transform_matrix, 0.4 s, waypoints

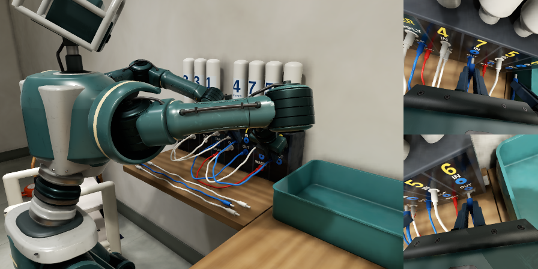R 550 -277 905, 61 13 -78, -1 -99 -17, 12. L 551 -122 938, 60 -6 -80, 2 -100 8, 12. Base. Camera -290 -740 1273, 69 66 -29, 69 -73 -1
right matrix: 0.795 -0.013 0.607 0.550 -0.114 -0.985 0.128 -0.277 0.596 -0.171 -0.785 0.905; gripper: 0.012
left matrix: 0.800 0.015 0.600 0.551 0.062 -0.996 -0.058 -0.122 0.597 0.084 -0.798 0.938; gripper: 0.012
base: 0.000 0.000 0.000

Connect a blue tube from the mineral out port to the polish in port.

right matrix: 0.795 0.001 0.606 0.559 -0.103 -0.985 0.137 -0.273 0.598 -0.172 -0.783 0.879; gripper: 0.000
left matrix: 0.800 -0.001 0.600 0.560 0.051 -0.996 -0.070 -0.123 0.597 0.086 -0.797 0.926; gripper: 0.000
